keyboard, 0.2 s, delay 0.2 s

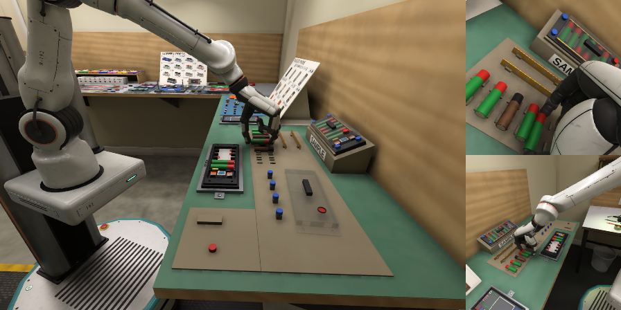R 101 295 691, 0 100 0, 100 0 -2, 39, tips 21 24 177, 22 107 178, 9 62 105, -14 57 93, -30 56 84. Base. Camera 1143, 0 46 89, 100 -1 0

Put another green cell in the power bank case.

> a8 r22 s5 x16 thumb -1 2 0 index 0 -2 0 middle 0 0 -4 ring 0 0 -4 little 1 1 -3
